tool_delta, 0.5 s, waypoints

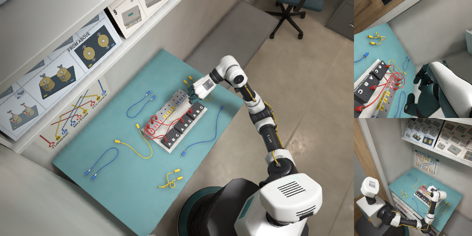R 125 1037 563, -47 88 8, -57 -23 -79, 13, tips 17 27 106, 17 67 107, 6 44 74, -10 40 66, -21 39 60. Base. Camera 1272, 5 91 41, 100 -5 0

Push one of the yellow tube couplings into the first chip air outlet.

R500501500500500500501t500499500i500500500m499500500r500500500l500500500 B499500640
